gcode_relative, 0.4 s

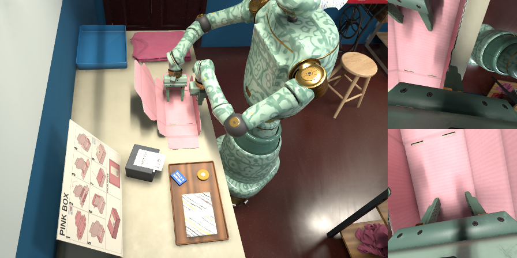R 480 -104 18, 5 38 -92, 99 -11 0, 60. L 382 -11 75, -2 -1 -100, -99 10 2, 0. Base. Camera 745 896 1123, -22 -57 -79, -97 24 10

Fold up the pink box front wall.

T1 G91 G1 X0.0 Y0.0 Z0.0 A0.0 B0.0 C0.0 S60.4
T2 G91 G1 X-22.1 Y1.9 Z4.5
